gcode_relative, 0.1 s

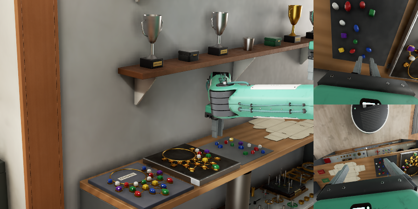R 402 -137 312, 0 0 -100, 0 100 0, 110. L 704 41 50, 0 0 -100, -1 100 0, 22. Camera -387 1483 671, 68 -68 -27, -71 -71 2

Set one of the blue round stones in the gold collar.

T2 G91 G1 X0.8 Y-1.6 Z-0.4
